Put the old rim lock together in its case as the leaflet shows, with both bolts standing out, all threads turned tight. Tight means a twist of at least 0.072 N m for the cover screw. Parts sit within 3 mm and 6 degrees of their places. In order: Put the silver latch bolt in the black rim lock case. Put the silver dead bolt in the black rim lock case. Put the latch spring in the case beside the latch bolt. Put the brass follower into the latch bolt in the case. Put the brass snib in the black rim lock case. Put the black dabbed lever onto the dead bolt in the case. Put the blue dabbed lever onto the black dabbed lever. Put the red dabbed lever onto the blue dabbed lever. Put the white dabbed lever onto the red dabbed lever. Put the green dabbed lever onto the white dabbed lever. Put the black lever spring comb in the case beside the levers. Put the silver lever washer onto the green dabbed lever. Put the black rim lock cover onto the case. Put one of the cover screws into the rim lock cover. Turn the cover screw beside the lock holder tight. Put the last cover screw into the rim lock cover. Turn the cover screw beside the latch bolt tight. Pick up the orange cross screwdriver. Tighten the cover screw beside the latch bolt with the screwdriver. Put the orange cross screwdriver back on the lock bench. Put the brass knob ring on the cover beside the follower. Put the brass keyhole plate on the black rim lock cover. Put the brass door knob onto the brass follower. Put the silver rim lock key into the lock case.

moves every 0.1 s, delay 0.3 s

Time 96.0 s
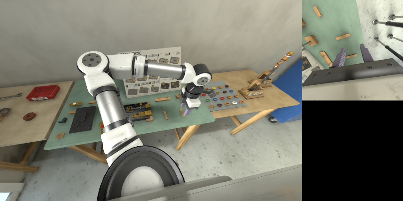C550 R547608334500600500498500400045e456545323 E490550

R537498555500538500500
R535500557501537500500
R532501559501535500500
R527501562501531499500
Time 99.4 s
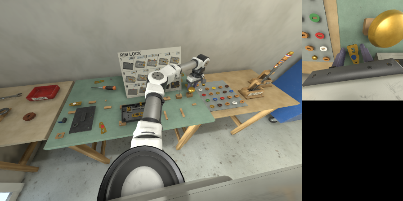C550 R575636394500600499410500456045e504572337 E490550

hold
R500500500500500500469
hold
hold
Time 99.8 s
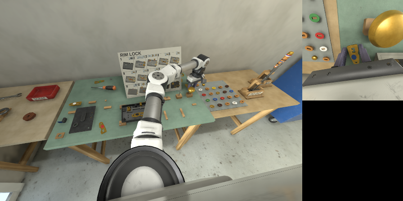C550 R575636394500600500410500456031e504572337 E490550

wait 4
R500489500
R500476500
R500459500
R498448499
R491442494500497500500
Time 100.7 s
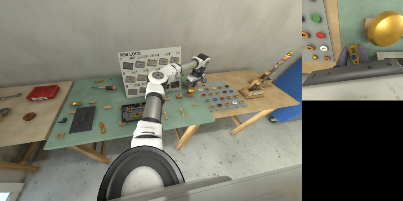C550 R575632394500600499410500456030e504570337 E490550

R480444487500492500500
R466456478500486500500
R454470471499481500500
R446485466499479500500
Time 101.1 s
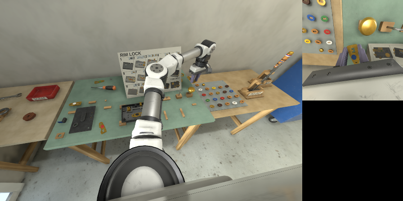C550 R569608390501600500414501450030e500559336 E490550

R444493465499478500500
R443498464499477501500
R444500464499477501500
R444501464499477500500
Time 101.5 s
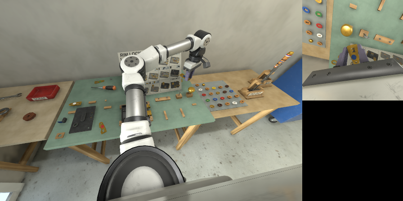C550 R552602379501600500429501430030e474552332 E490550

R443501464499477500500
R443501464499477500500
R443501464499477500500
R444501464499477500500
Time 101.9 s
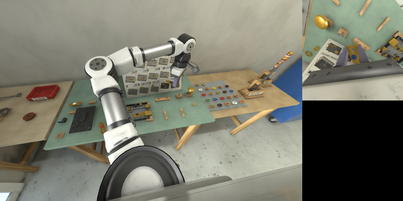C550 R527602362500600500458500409030e450549321 E490550

R444503464499477500500
R446507465499478500500
R449513467499479500500
R457518473499482500500
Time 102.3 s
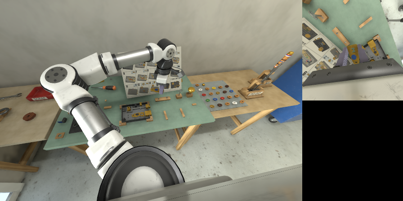C550 R507602350501600500484500401030e430548303 E490550

R466523479499486501500
R475527485500490501500
R482530489500493500500
R487533492500495500500
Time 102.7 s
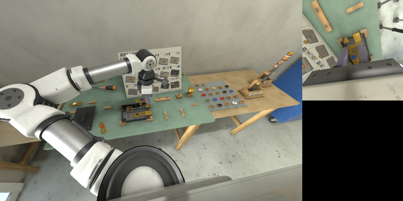C550 R490608338501600499509499400030e417550285 E490550

R492534495500496500500
R496530498
R499523500
R499513500
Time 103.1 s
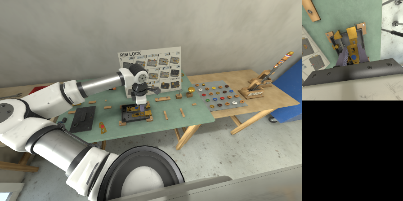C550 R484621334500600500518499402030e413556279 E490550

hold
hold
hold
hold
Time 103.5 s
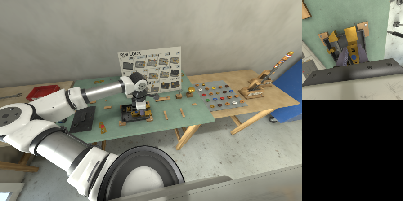C550 R484628334500600500518500402030e413559279 E490550

R501502500
R502505499500501499500
R502507499
R500508500
R500510500
R500511500
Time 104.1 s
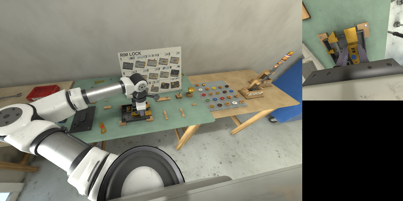C550 R484629334501600500517500401030e412560279 E490550

hold
R500502500
hold
hold
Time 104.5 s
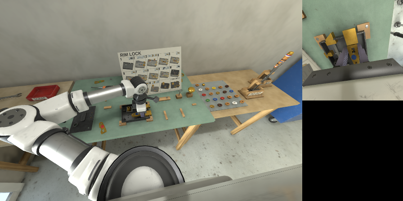C550 R484633334501600500517499401030e412562280 E490550

R500500500500500500510
R500500500500500500507
hold
hold
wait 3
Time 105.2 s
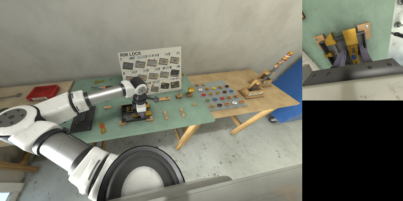C550 R484633334501600500517499401037e412562280 E490550

hold
R500490500
R499481500
R494474497500504500500
R486475492500509500508
R468481484500519500500
R453490476500528501500
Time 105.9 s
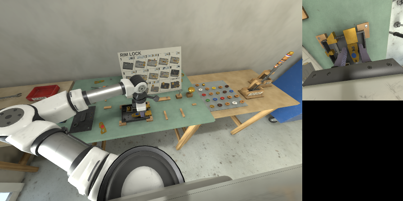C550 R484628334501600500517500401037e412559278 E490550

R444497471500534501500
R442499471500536501500
R442501471499536501500
R443502471499535501500
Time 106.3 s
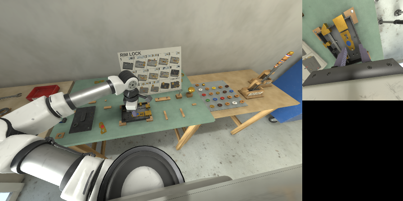C550 R470621327501600500488500401041e407559257 E490550

R448504474499532501500
R454505477500529501500
R461508480500525500500
R467510483500521500500
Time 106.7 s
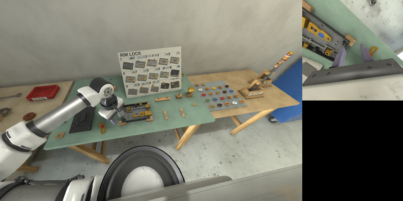C550 R445622314501600500439500421045e407565232 E490550

R478513489499514501500e504512484
R489514495500508501500
R496511499
hold
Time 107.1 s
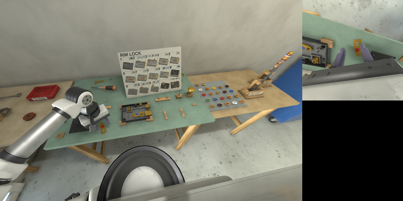C550 R433625307501600500419501441045e410570219 E490550

hold
R500500500
hold
R500503500499500500500
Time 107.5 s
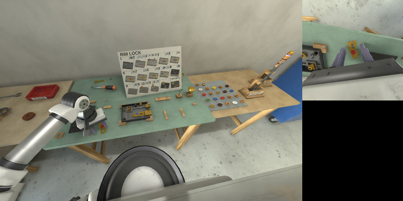C550 R431628306501600500417500444045e410571219 E490550

R502510500
R502514500
R502514500
R500511500
R500509500
